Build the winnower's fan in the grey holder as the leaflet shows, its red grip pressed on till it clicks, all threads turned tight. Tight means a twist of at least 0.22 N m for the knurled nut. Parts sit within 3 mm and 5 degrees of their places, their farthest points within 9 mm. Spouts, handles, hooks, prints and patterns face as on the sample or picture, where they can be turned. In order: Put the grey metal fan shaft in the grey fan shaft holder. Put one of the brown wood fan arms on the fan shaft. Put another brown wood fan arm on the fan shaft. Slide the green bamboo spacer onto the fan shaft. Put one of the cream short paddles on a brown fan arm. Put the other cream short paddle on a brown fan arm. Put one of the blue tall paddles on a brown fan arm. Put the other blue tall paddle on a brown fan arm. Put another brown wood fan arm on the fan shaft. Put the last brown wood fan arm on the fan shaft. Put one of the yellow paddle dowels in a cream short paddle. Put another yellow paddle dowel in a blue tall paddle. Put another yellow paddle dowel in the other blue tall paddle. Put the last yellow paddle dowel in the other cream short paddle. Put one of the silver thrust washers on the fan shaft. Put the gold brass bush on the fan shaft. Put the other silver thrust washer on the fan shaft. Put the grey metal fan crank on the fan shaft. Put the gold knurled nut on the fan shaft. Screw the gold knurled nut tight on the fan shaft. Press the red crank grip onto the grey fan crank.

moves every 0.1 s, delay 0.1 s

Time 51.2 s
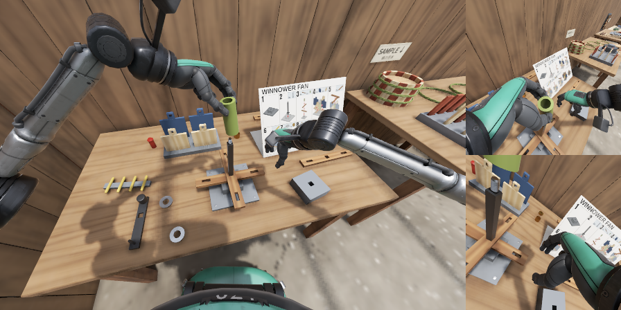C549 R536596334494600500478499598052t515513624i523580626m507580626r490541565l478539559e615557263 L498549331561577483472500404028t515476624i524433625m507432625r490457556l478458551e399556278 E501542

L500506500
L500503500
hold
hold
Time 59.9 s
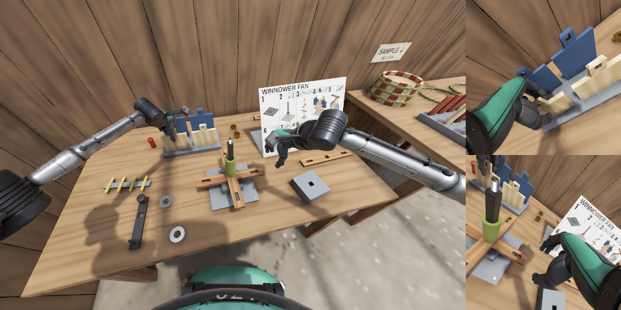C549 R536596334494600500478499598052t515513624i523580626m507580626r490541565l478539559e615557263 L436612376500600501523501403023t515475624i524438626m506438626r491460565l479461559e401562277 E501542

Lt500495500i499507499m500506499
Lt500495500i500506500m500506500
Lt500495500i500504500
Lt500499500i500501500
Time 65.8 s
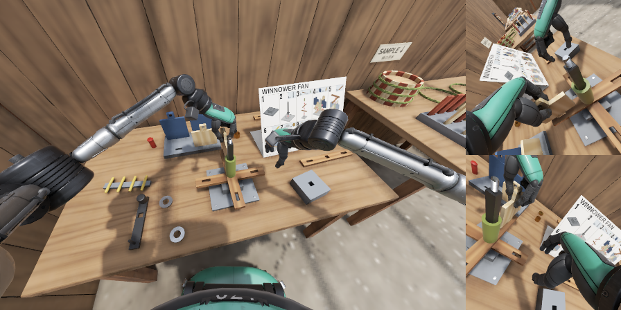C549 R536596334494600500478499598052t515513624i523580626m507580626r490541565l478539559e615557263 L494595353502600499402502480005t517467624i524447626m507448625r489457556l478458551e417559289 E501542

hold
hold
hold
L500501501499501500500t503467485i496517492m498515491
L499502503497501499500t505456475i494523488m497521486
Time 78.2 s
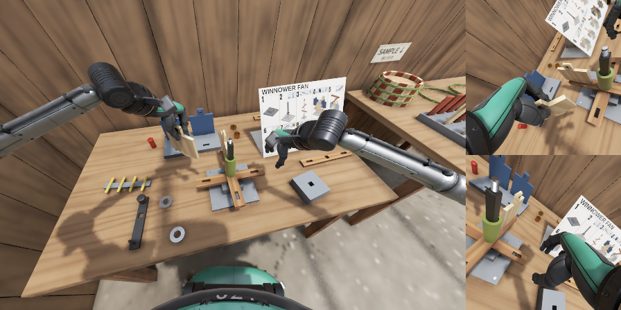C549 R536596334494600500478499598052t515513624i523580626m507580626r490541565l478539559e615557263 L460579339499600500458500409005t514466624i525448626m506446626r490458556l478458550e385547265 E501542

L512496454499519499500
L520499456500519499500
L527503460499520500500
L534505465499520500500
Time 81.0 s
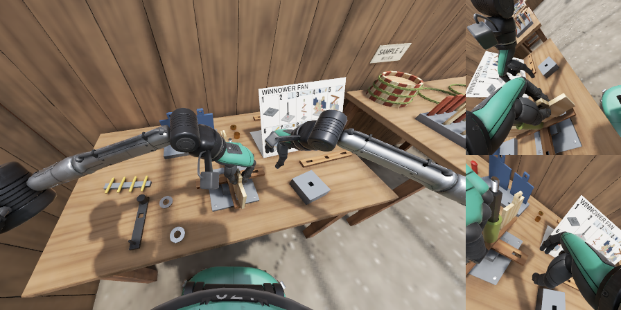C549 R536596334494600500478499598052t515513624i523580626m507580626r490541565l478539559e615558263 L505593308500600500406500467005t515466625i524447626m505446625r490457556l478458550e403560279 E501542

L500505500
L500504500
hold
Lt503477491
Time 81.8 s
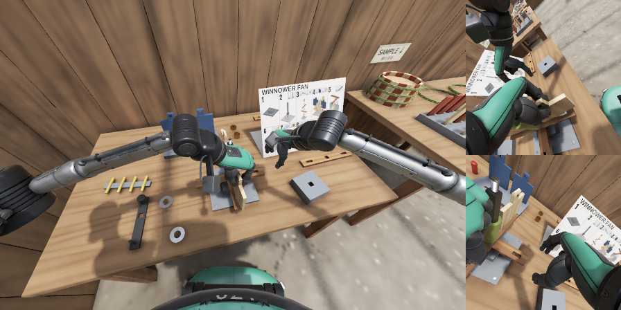C549 R536596334494600500478499598052t515513624i523580626m507580626r490541565l478539559e615558263 L505595308500600500406500467005t515466625i524447626m505446625r490457556l478458550e403561279 E501542

L500504495504500501500t508455473i493526486m500522486
L500505494504501501500t508455472i492525486
L500506494504501501500
L500507495504501501500
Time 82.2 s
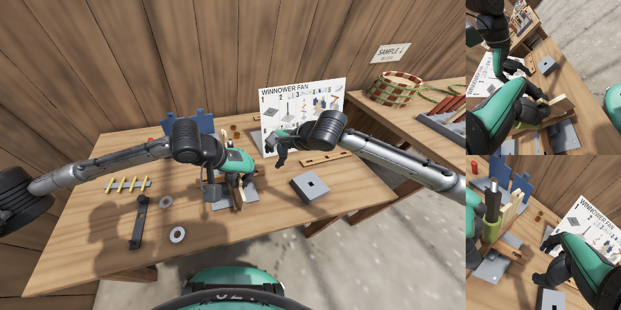C549 R536596334494600500478499598052t515513624i523580626m507580626r490541565l478539559e615558263 L505596306499600505406501467003t515465624i524447626m506446625r490457556l478458551e402561278 E501542

L500508497503500501500
L499510499502500501500
L499512500
L498513502
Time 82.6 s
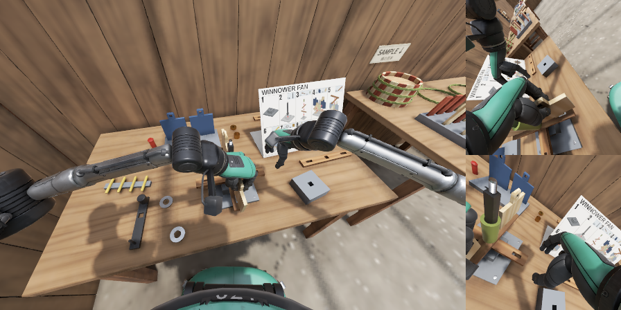C549 R536596334494600500478499598052t515513624i523580626m507580626r490541565l478539559e615558263 L506597305499599510405502468003t515465624i524447626m506446625r490457556l478458551e402562278 E501542

L498514503
L497514504
L497514504
Le498500500
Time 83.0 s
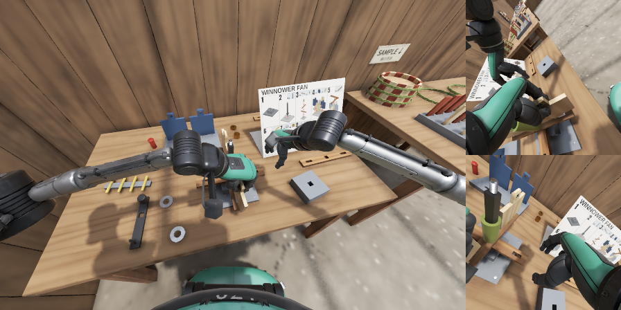C549 R536596334494600500478499598052t515513624i523580626m507580626r490541565l478539559e615558264 L506597305499599511405502469003t516465624i524448626m506447624r490457556l478458551e402563278 E501542

hold
hold
L495512505
L494512504
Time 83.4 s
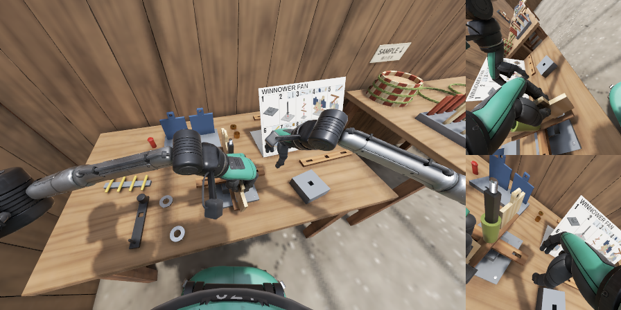C549 R536595334494600500478499598052t515513624i523580626m507580626r490541565l478539559e615557264 L506597304499599511405502469003t516465624i524448626m506447624r490457556l478458551e402561279 E501542

hold
hold
hold
L496509506
L496506507498500501500
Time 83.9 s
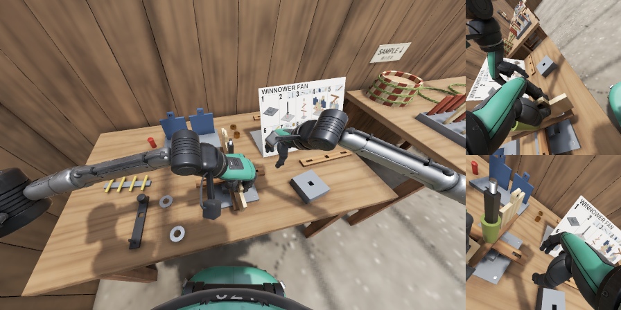C549 R536595334494600500478499598052t515513624i523580626m507580626r490541565l478539559e615557264 L506597304499599511405502469003t516466624i524448626m506447624r490457556l478458551e401561278 E501542

L495504509495500501500
L496502511493499500500
L496501510493499499500
L497501507495500499500
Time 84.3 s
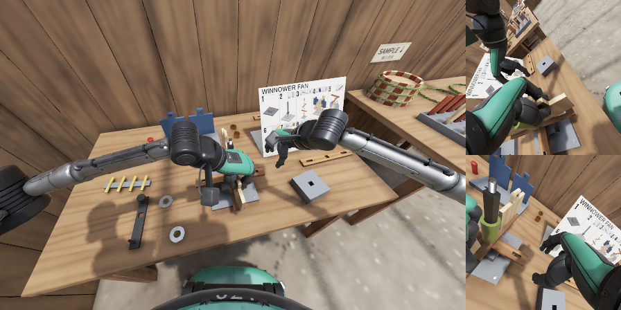C549 R536595334494600500478499598052t515513624i523580626m507580626r490541565l478539559e615557263 L505596306499600504405501468003t516466624i524448626m506447624r490457556l478458551e401560278 E501542

L498502504497500500500
hold
hold
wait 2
L499500501499500500500t505461479i494521489m499518489r500500499
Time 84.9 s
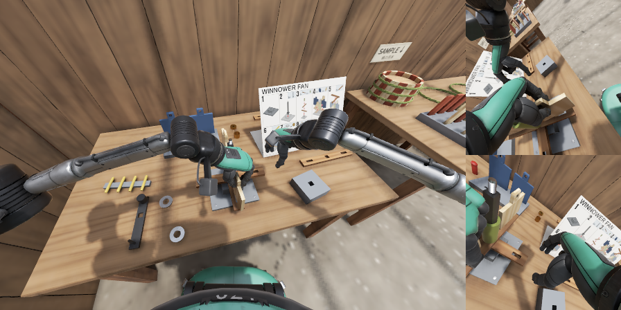C549 R536595334494600500478499598052t515513624i523580626m507580626r490541565l478539559e615557263 L504596307500600500405500468003t516466624i524448626m506447624r490457556l478458551e402560279 E501542

L500497502498501500500t504465483i495518491m499515491
L501494502497502500500t504469486i495517492m499514493
L502491502497503500500t503471488i496516493m500512494
L502491501497502500500t503473489i495514494
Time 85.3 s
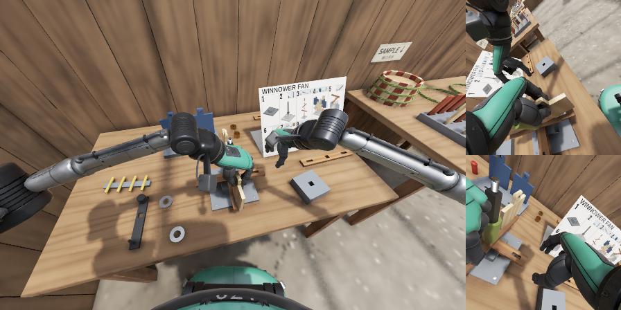C549 R536595334494600500478499598052t515513624i523580626m507580626r490541565l478539559e615557263 L505594307500600498405500470004t515466624i525448626m506447624r490457556l478458551e402559279 E501542

L502493501498501500500t503474489i494512495
L501496500t504474490i495511495m498512493
L500497500499501500500t503476491m499511494
L500499500
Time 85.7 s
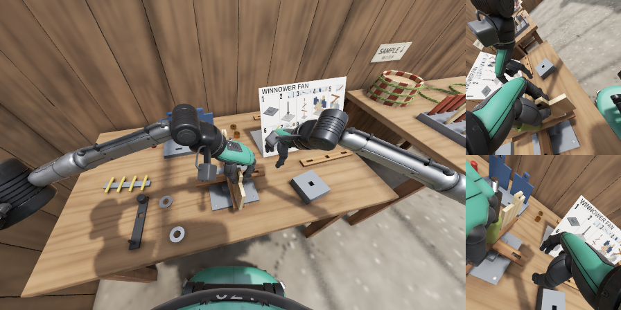C549 R536595334494600500478499598052t515513624i523580626m507580626r490541565l478539559e615557263 L505592308500600495404499472004t515466624i525448626m506446625r490457556l478458551e403559281 E501542

Lt503476491
hold
Lt503477491
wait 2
L499500499500499499500
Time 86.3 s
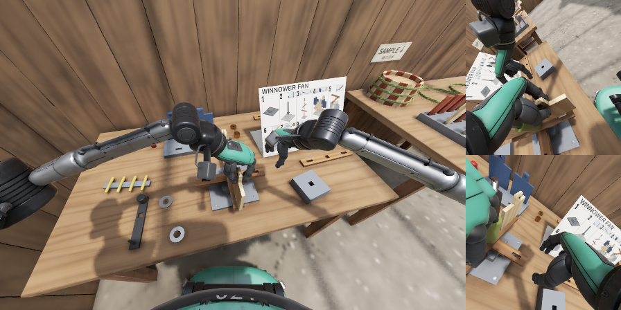C549 R536595334494600500478499598052t515513624i523580626m507580626r490541565l478539559e615557263 L505592308500600494404498472005t515467624i525448626m507447625r490457556l478458551e404559281 E501542

L498501499500499497500
L497503499501500496500
L496504500501500496500
L497505500
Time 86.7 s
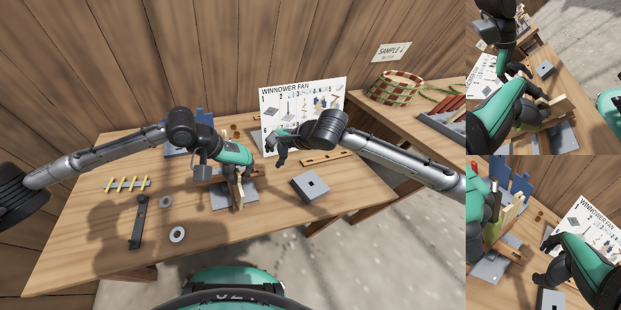C549 R536595334494600500478499598052t515513624i523580626m507580626r490541565l478539559e615557263 L505593308504600495404502472005t515467624i525448626m507447625r490457556l478458551e402559279 E501542

L499506500
L500506499
L500505499t504477491i496511495
hold
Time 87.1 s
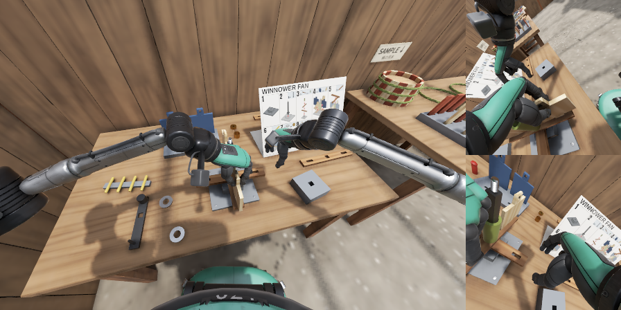C549 R536595334494600500478499598052t515513624i523580626m507580626r490541565l478539559e615557263 L504595308505600495404504472005t515467624i524448626m507447625r490457556l478458551e400560277 E501542

hold
hold
L501501499t505466484i496517492m498516490r500500501
L502502498502499501500t507455474i495523488m497522486
L502504496504499501500t507454473m498522486
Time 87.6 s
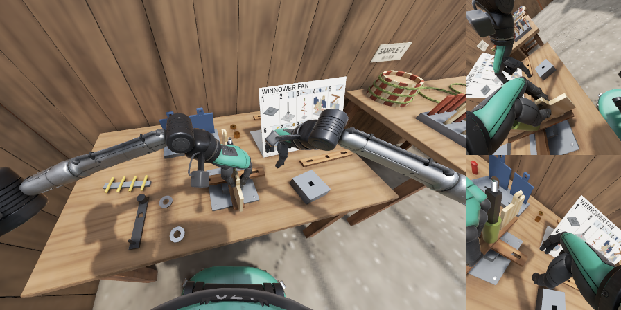C549 R536595334494600500478499598052t515513624i523580626m507580626r490541565l478539559e615557263 L504595307505600495404504472004t516466624i525448626m506447624r490457556l478458551e400560277 E501542

L502504495505499501500t507454472r500500499
L502505495505499501500i493523488
L503505495504499501500
L502506497503499501500
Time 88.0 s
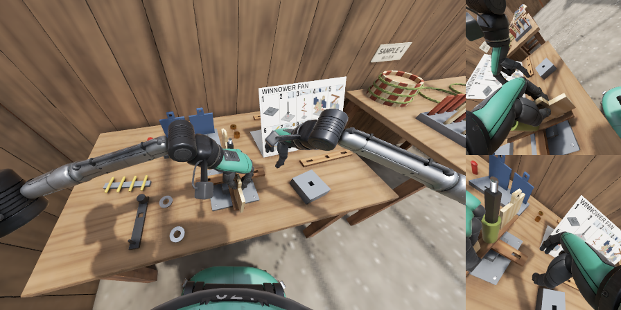C549 R536595334494600500478499598052t515513624i523580626m507580626r490541565l478539559e615557263 L505597306504600502404504471003t515465624i524448626m506447625r490457556l479458551e400561276 E501542

L501507498
L499508500501500500500
L499509501
L499509501
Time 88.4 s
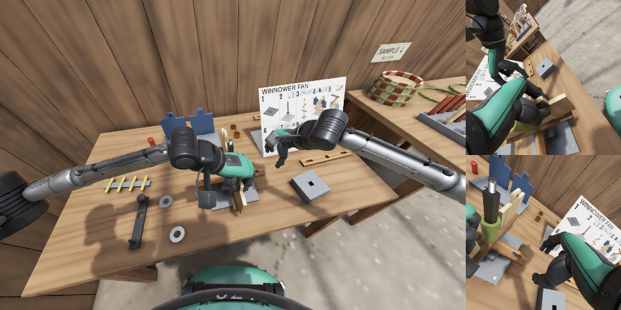C549 R536595334494600500478499598052t515513624i523580626m507580626r490541565l478539559e615557263 L506598305503600505405505470003t515465624i524447626m506447625r490457556l479458551e401562276 E501542

L499508501
L499507501m498523485
hold
hold
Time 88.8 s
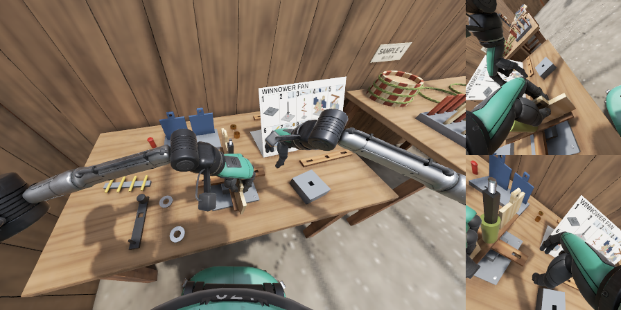C549 R536595334494600500478499598052t515513624i523580626m507580626r490541565l478539559e615557263 L506599305504600505405505471003t515465624i524448626m506447625r490457556l479458551e401563276 E501542

hold
L498505500
hold
L498505500
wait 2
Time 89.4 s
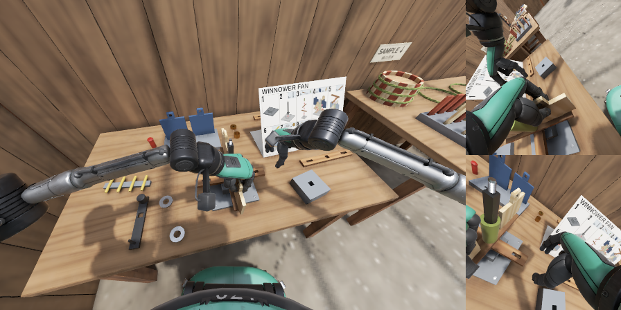C549 R536595334494600500478499598052t515513624i523580626m507580626r490541565l478539559e615557263 L505599305504600505405505471003t516465624i524448626m506447625r490457556l479458551e400563276 E501542

hold
L499502501
L498499502498500501500
L498497504495500500500
L498495507493500499500
L498494507494499498500
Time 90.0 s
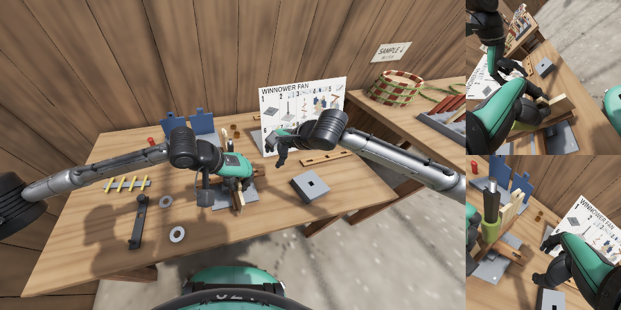C549 R536595334494600500478499598052t515513624i523580626m507580626r490541565l478539559e615557263 L505599306503600502405504471003t516465624i524448626m506447625r490457556l479458551e400562276 E501542

L499495505496499498500
L499497502497500499500
L500499501t508456474m498523484
hold
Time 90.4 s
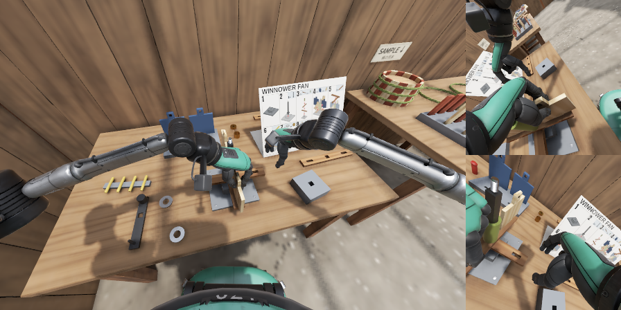C549 R536595334494600500478499598052t515513624i523580626m507580626r490541565l478539559e615557263 L505597307506600495405504470003t516465624i524448626m506447625r490457556l479458551e401561276 E501542

hold
hold
R500495500 Lt504475490i496512495m499513493
R500489500 L499501500t501500500i500501500m500501500
R499478500 L499500500t500501500i500499500m501499500
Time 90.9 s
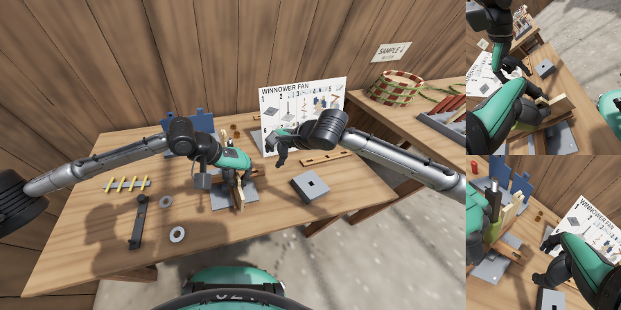C549 R536595334494600500478499598052t515513624i523580626m507580626r490541565l478539559e615557263 L505597308506600495405504470004t515466624i524447626m504447625r490457556l479458551e401561277 E501542

R498468500 L499499500t501501500i501498500m503498500
R498456500 L500494500t500500499i500498499m501498499
R499449500 L500489500t500501499i500497499m500498499
R500445500 L500479500t500506500i500489500m500492500r500502503l500502502e500490505
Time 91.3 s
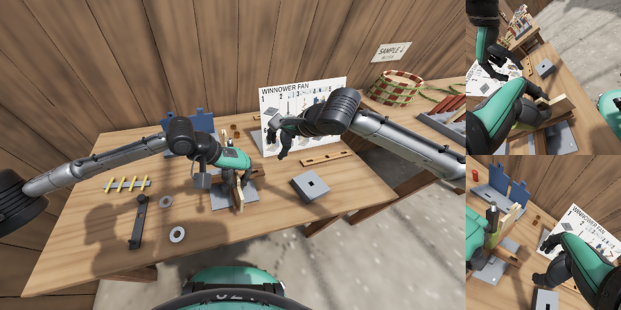C549 R535583334494600500479499598052t515513624i523580626m507580626r490541565l478539559e614554266 L504596308506600495405504470009t516469624i524445626m506444625r490457556l479458551e401561277 E501542

R501446500 L500472499t500510500i500486500m500487501r500503504l500501503e500486507
R501452500 L499465499500498500500t500507500r500502506l500502506
R501461500 L496462500500496500500t500502500
R501472500 L490456502500492500500l500500503
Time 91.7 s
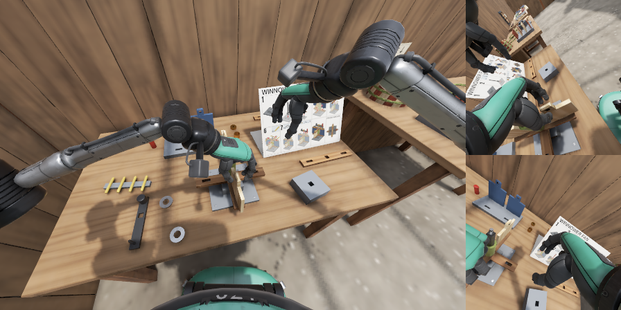C549 R535561334494600500479499598052t515513624i523580626m507580626r490541565l478539559e612548272 L504586308506600495405504469030t515477624i524432625m506432625r490460561l478460555e401557279 E501542

R500482500 L483452504500490501500r500500502l500500502
R500492499 L477451508500488501500r500500502
L474453511500487501500r500500502
R500500500 L472456516500486501500r500500502l501500501
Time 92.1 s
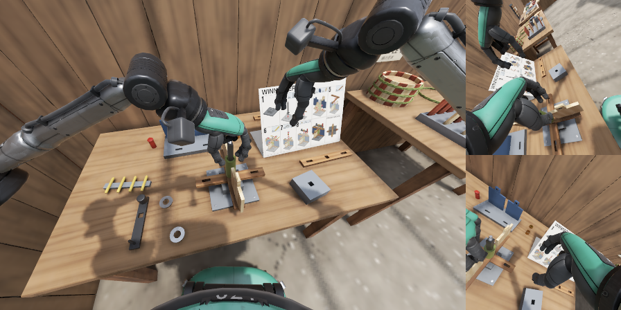C549 R536553334494600500478499598052t515513624i523580626m507580626r490541565l478539559e611545275 L498567310506600496410503457031t516476624i524431625m506431625r490460564l478461559e398549280 E501542

L470459521500485501500
L468464527500485501500
L467468531500484501500
L466474534500484501500
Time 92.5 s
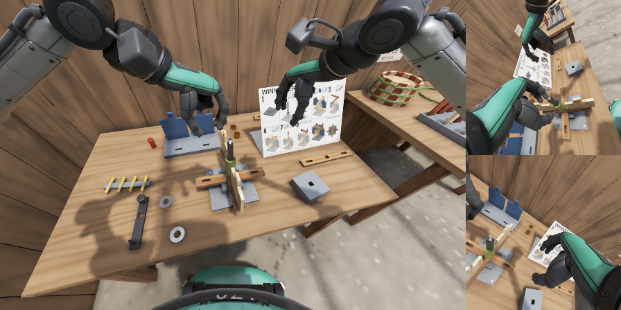C549 R536553334494600500478499598052t515513624i523580626m507580626r490541565l478539559e611545275 L486551318505600498421503439031t516476624i524431625m506431625r490460566l479461559e394541278 E501542

L466479537501484501500e496487497
L467485540501484501500e497489498
L467490542500483501500
L468497544500483501500
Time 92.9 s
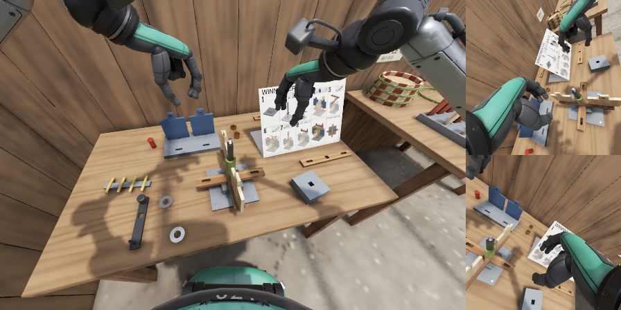C549 R536553334494600500478499598052t515513624i523580626m507580626r490541565l478539559e611545275 L472542333505600499437502423031t516476624i524431625m506431625r490460566l479461560e392536277 E501542

L469502545501483501500
L470509545501483502500
L471514545501482502500
L473519544500483501500
